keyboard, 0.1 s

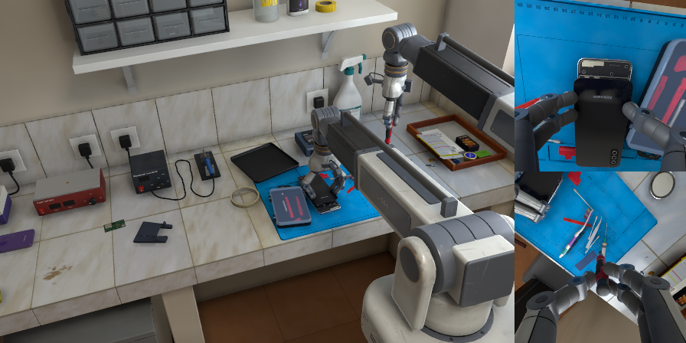R 334 683 1148, 1 100 -1, 48 0 88, 7, tips 0 -13 145, 12 12 147, -12 10 147. L 139 858 1063, 0 100 0, -94 0 -33, 52, tips 0 35 142, 12 -34 141, -12 -34 142. Camera 896, -4 59 81, 100 7 0

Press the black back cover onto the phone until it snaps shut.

R> x7 L> d1 f1 s5 x15
